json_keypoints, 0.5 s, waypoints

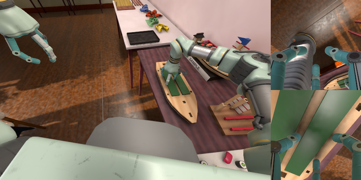R 589 -150 84, 2 -5 -100, -28 96 -5, 77, tips 0 -45 149, 39 25 147, -40 24 147. L 369 395 359, 0 -1 -100, 96 29 0, 46, tips 0 31 146, 26 -15 147, -27 -15 147. Base. Camera 99 12 586, 58 8 -81, 14 -99 0
{"right": {"points": [586.6, -144.1, 203.4, 602.2, -196.4, 86.1, 575.4, -103.6, 81.0], "thumb": [0.0, -45.5, 149.1], "index": [39.5, 24.7, 146.8], "middle": [-40.2, 24.5, 146.9]}, "left": {"points": [369.5, 396.1, 478.6, 400.7, 404.2, 358.4, 337.9, 385.5, 358.8], "thumb": [0.0, 30.9, 146.5], "index": [26.4, -15.2, 146.8], "middle": [-26.8, -15.4, 146.7]}, "base": [0.0, 0.0, 0.000]}

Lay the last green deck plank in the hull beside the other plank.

{"right": {"points": [592.5, -166.5, 210.4, 609.0, -223.3, 95.2, 583.0, -129.7, 86.6], "thumb": [0.0, -46.7, 146.5], "index": [41.0, 23.5, 146.9], "middle": [-40.8, 23.8, 146.9]}, "left": {"points": [369.9, 396.1, 478.4, 401.1, 404.4, 358.2, 338.2, 385.6, 358.5], "thumb": [0.0, 31.2, 147.2], "index": [27.3, -15.5, 146.8], "middle": [-26.4, -15.8, 146.8]}}
